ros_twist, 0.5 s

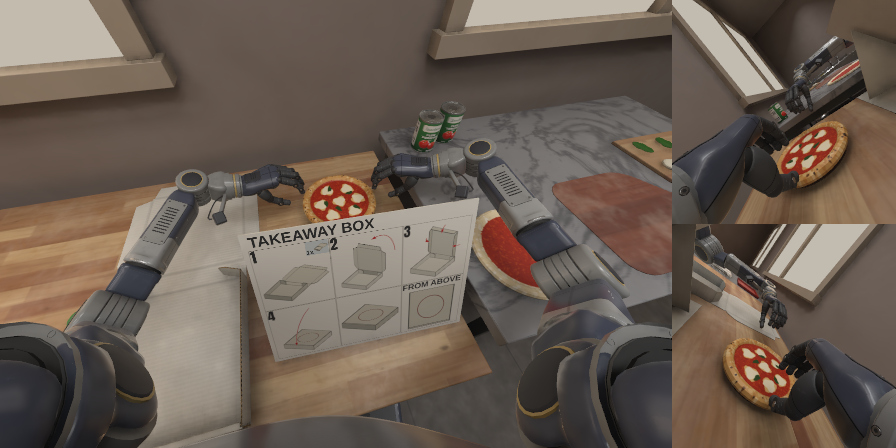R 580 -135 97, 9 49 -87, 15 86 49, 41, tips 15 19 124, 21 75 125, 4 75 125, -12 76 122, -27 78 109. L 559 119 92, 21 -61 -77, -25 73 -64, 41, tips 15 -19 124, 21 -75 125, 4 -75 125, -12 -76 122, -28 -78 109. Base. Head 0 54. Camera 107 0 581, 59 0 -81, 0 -100 0

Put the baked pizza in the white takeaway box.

right_twist: {linear: {x: 0.008, y: 0.025, z: -0.097}, angular: {x: -0.05, y: 0.01, z: 0.00}}
right_gripper: {position: 0.042}
right_thumb: {thumb_x: 0.000, thumb_y: 0.000, thumb_z: 0.000}
right_index: {index_x: 0.000, index_y: 0.000, index_z: 0.000}
right_middle: {middle_x: 0.000, middle_y: 0.000, middle_z: 0.000}
right_ring: {ring_x: 0.000, ring_y: 0.000, ring_z: 0.000}
right_little: {little_x: 0.000, little_y: 0.000, little_z: 0.000}
left_twist: {linear: {x: 0.011, y: -0.035, z: -0.086}, angular: {x: -0.02, y: 0.00, z: 0.00}}
left_gripper: {position: 0.041}
left_thumb: {thumb_x: 0.000, thumb_y: 0.000, thumb_z: 0.000}
left_index: {index_x: 0.000, index_y: 0.000, index_z: 0.000}
left_middle: {middle_x: 0.000, middle_y: 0.000, middle_z: 0.000}
left_ring: {ring_x: 0.000, ring_y: 0.000, ring_z: 0.000}
left_little: {little_x: 0.000, little_y: 0.000, little_z: 0.000}
cmd_vel: {linear: {x: 0.000, y: 0.000}, angular: {z: 0.000}}
head: {pan: 0.00, tilt: 0.00}
